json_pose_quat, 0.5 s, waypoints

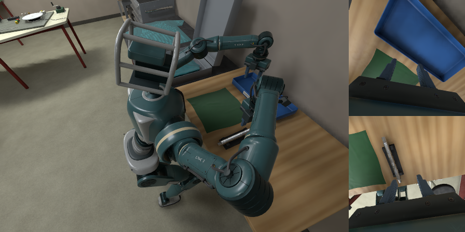R 320 -267 180, 0 0 -100, 0 -100 0, 52. L 581 34 134, 0 1 -100, 40 -92 -1, 55. Base. Camera -44 -518 710, 18 62 -76, 93 -36 -7
{"right": {"position": [0.320, -0.267, 0.180], "rotation": [0.001, -1.000, 0.000, 0.000], "gripper": 0.052}, "left": {"position": [0.581, 0.034, 0.134], "rotation": [0.005, -0.979, -0.202, -0.003], "gripper": 0.055}, "base": [0.000, 0.000, 0.000]}

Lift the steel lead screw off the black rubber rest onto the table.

{"right": {"position": [0.320, -0.266, 0.180]}, "left": {"position": [0.506, 0.075, 0.113], "rotation": [0.001, -0.939, -0.344, 0.002], "gripper": 0.030}, "base": [-0.001, 0.000, 0.000]}
